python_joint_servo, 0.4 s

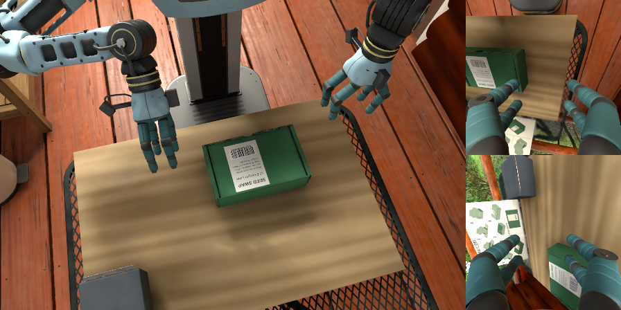R joints 60 64 -56 142 45 -88 -108, 467 -195 912, 70 1 -71, -71 7 -70, 69, tips 19 -43 131, 19 43 131, -19 42 131, -19 -43 131. L joints 136 56 -126 117 -70 70 144, 450 195 922, 17 -16 -97, -2 99 -16, 71, tips 19 43 131, 19 -44 131, -19 -43 131, -19 43 131. Torso joints 564. Base. Camera 773 -133 1560, -39 10 -92, 24 97 0
right.servo_j([1.048, 1.125, -0.972, 2.481, 0.791, -1.538, -1.878])
right.gripper.move(0.069)
right.move_thumb(0.019, -0.043, 0.131)
right.move_index(0.019, 0.043, 0.131)
right.move_middle(-0.019, 0.042, 0.131)
right.move_ring(-0.019, -0.043, 0.131)
left.servo_j([2.369, 0.983, -2.203, 2.046, -1.214, 1.216, 2.513])
left.gripper.move(0.071)
left.move_thumb(0.019, 0.043, 0.131)
left.move_index(0.019, -0.044, 0.131)
left.move_middle(-0.019, -0.043, 0.131)
left.move_ring(-0.019, 0.043, 0.131)
torso.move(0.564)
base.move(0.000, 0.000, 0.000)

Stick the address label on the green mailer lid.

finish()
